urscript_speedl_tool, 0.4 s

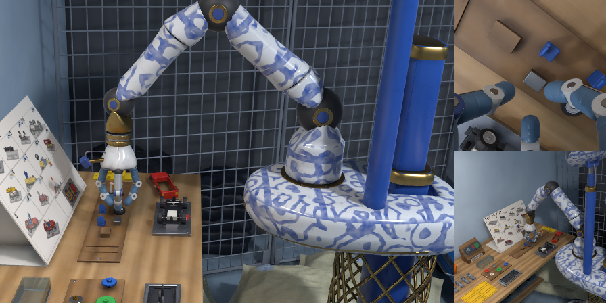R -237 698 1378, 0 99 -13, -13 13 98, 32, tips 0 -24 146, 21 12 146, -20 12 146. Base. Camera 765, 2 37 93, 100 -5 0

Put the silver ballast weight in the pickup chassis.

speedl(in_tool([0.014, -0.004, 0.005, -0.07, -0.01, 0.18]), a=5)
rq_move(194)
set_thumb([0.000, 0.000, 0.000])
set_index([0.000, 0.000, 0.000])
set_middle([0.000, 0.000, 0.000])
set_base([0.000, 0.000, 0.000])
